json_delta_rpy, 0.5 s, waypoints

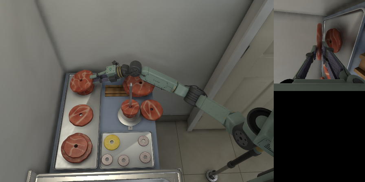R 1016 183 102, 68 64 -35, -25 -24 -94, 15. Base. Camera 388 591 1089, 33 -43 -84, -75 -66 4

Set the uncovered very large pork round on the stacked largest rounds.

{"arm": {"position": {"x": -133.6, "y": -124.8, "z": 5.7}, "rotation": {"roll": 4.9, "pitch": -8.7, "yaw": -4.9}, "grip": 0.09}, "base": {"forward": -0.2, "left": -0.2, "turn_left": 0.0}}
